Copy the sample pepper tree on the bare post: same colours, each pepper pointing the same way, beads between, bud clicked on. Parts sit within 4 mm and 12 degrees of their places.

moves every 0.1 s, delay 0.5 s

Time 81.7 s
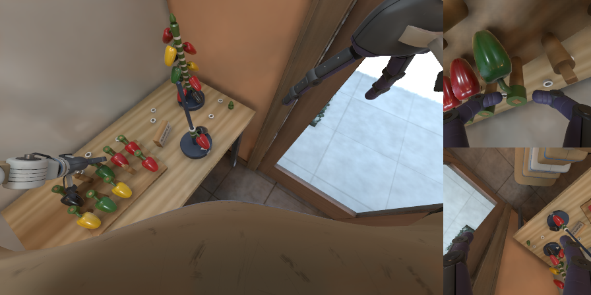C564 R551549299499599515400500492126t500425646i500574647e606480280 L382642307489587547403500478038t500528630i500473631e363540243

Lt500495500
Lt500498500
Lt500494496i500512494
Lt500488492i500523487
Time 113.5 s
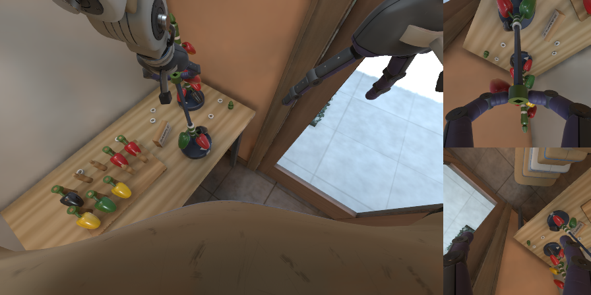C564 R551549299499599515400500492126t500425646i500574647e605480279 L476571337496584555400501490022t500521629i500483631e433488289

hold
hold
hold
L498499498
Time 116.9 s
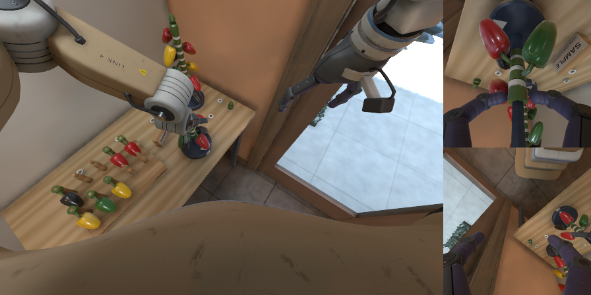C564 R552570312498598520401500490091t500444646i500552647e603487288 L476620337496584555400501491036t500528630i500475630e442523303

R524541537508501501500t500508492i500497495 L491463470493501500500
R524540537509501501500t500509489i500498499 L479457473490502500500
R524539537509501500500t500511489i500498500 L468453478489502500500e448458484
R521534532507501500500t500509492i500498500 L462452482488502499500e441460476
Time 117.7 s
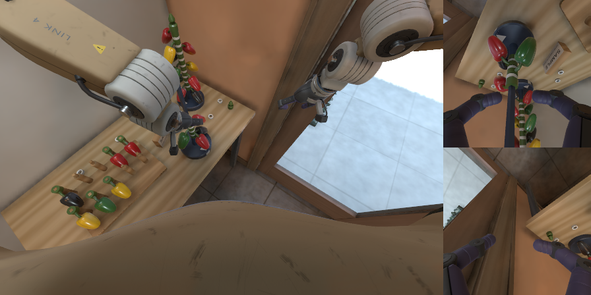C564 R568609344496592538400500490048t500465636i500529631e613518298 L469602323498589546400501493039t500528630i500472631e428504298

Rt500504496i500502500 L465454473491501501500e465479453
R500498499501500500500 L467454471491501501500e471478449
Rt500502500 L469454470492501500500e476486453
Rt500501500 L473460474493501500500e482493464
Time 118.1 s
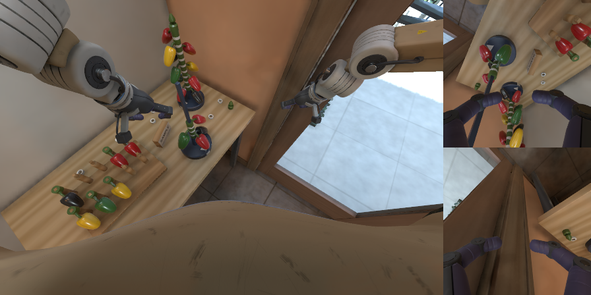C564 R574619353497591542400500491037t500470634i500524629e615524298 L455585316500594534400501496039t500528630i500472631e409494288

L479469480495501501500
L489483489497500501500
L497493495
hold
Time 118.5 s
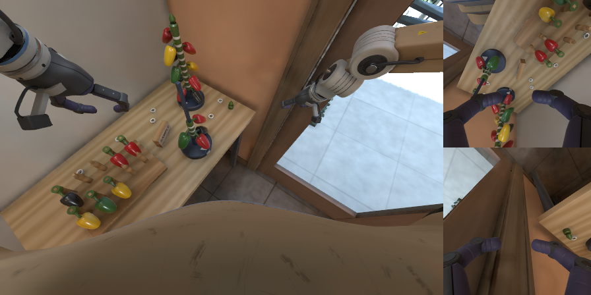C564 R574618353497590544400500491039t500471630i500527630e615524298 L438564304500598522400501498039t500528630i500472631e389484262

hold
hold
hold
R500498498
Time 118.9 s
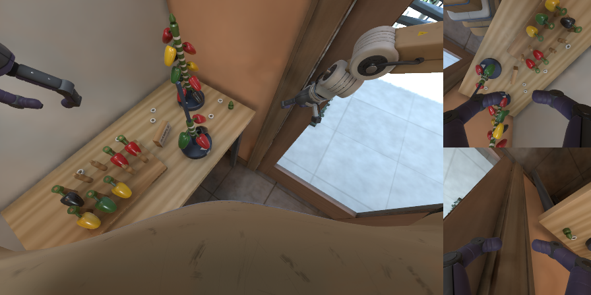C564 R574618354497590544400500491039t500472630i500527630e615524298 L431553298500599516400501498039t500528630i500472631e386483255

R500497498 L500499499
hold
hold
hold
B499499502
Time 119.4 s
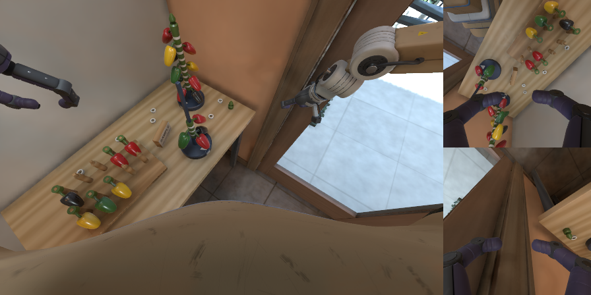C564 R574618353497590544400500491039t500472630i500527630e615524298 L431553297500599516400500498039t500528630i500472631e386483255

B494494514
B487486532
L502498496500500500500 B480480547
B476476558
B476475560
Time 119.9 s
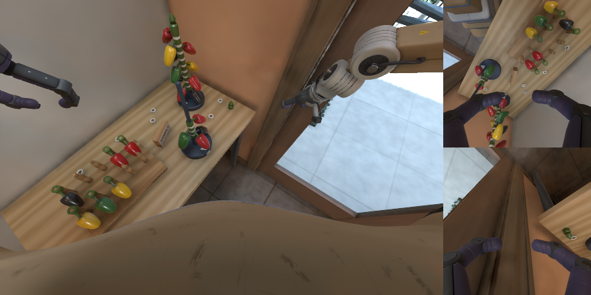C564 R574618353496590544400500491039t500472630i500527630e615524298 L431553297500599516400500498039t500528630i500472631e386483255

B478476555
R500500501 B483482542
B489489527
B497497514
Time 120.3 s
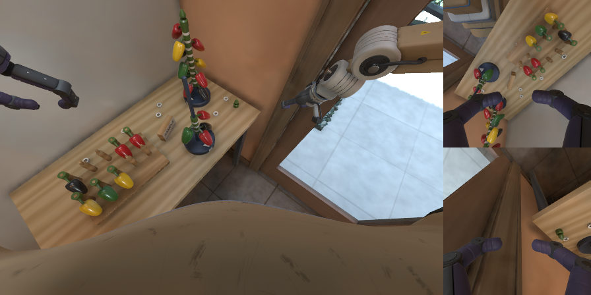C564 R575618353497590543400501491039t500472630i500527630e617524297 L431553297500599515400500498039t500528630i500472631e387483254

B508504517
B518510532
R498499500500500500500 B526514548
R498499500 B530517557
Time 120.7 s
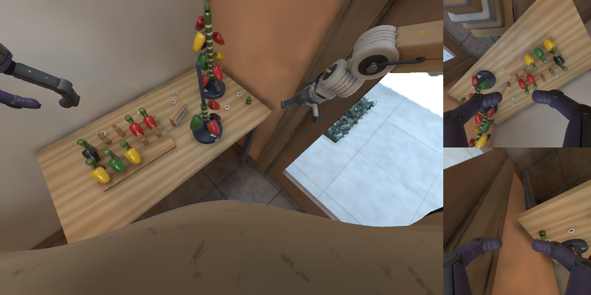C563 R574618354496590544400500491039t500472630i500527630e614524299 L431553298500599516400500498039t500528630i500472631e386483256

B532518560
B529516554
B523512542
B513507524
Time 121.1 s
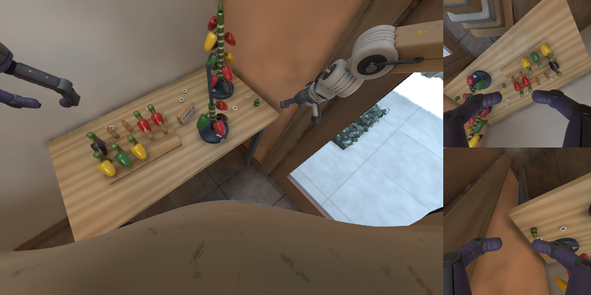C563 R574618354496590544400500491039t500472630i500527630e612524303 L430553298500599516400500498039t500528630i500472631e384483256

hold
hold
L503498498
hold
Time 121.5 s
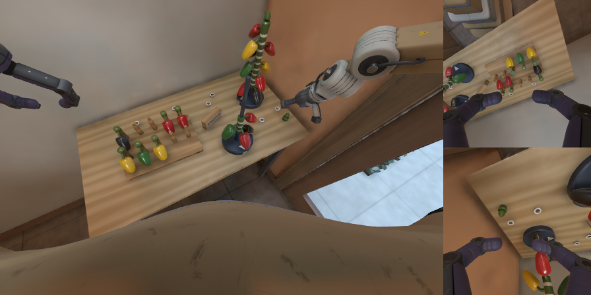C564 R574618353496590543400500491039t500472630i500527630e615524299 L431553297500599515400500498039t500528630i500472631e385483254

hold
hold
hold
hold
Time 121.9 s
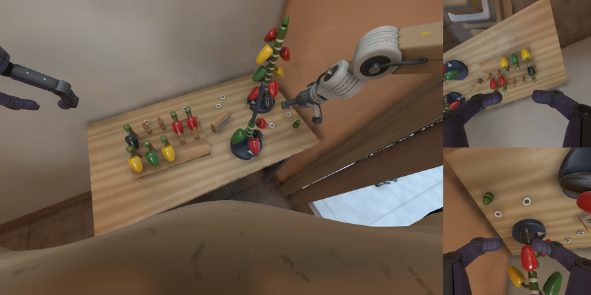C564 R574618353496590544400500491039t500472630i500527630e616524298 L431553297500599516400500498039t500528630i500472631e386483255

hold
hold
R503507506500502500500
R507517514500503500500e496518504
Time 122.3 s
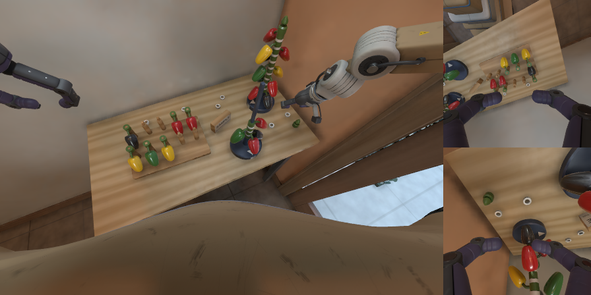C564 R574618353496590544400500491039t500472630i500527630e616524298 L431553297500599515400500498039t500528630i500472631e386483255

R510528521501505500500e494528506 Le501500502
R513536524503506500500e490530507
R518542525505504500500
R522544525507502500500
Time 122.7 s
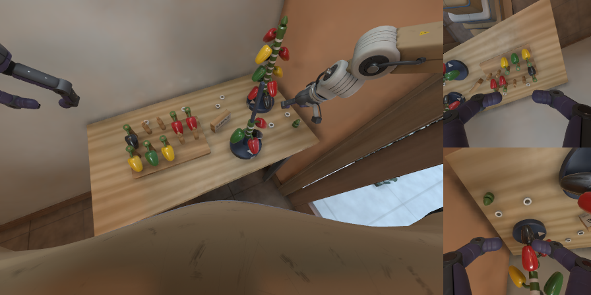C564 R574618354496590544400500492039t500472630i500527630e615525299 L431553297500599516400500498039t500528630i500472631e386483255

R522542523510499501500e497540495
R518535519511496501500e498538493
R513527514509496500500
R506518509506497500500
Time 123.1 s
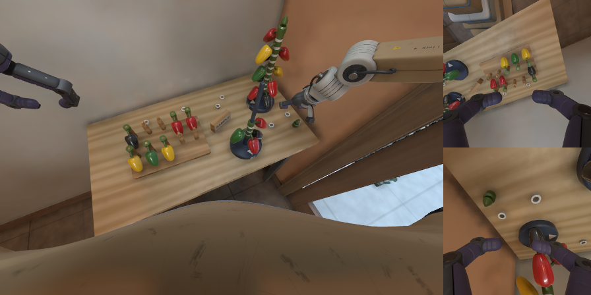C564 R579630362499590545400500498039t500472630i500527630e613534300 L431553297500599516400500498039t500528630i500472631e386483255

R502509504
R500502500502500500500
hold
hold
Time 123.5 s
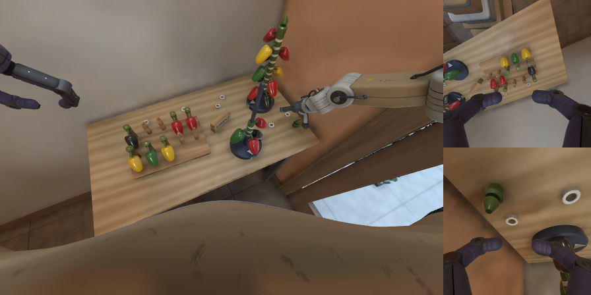C564 R588649373498583555400500497039t500472630i500527630e609552299 L431553297500599516400500498039t500528630i500472631e386483255

hold
hold
hold
R499498500
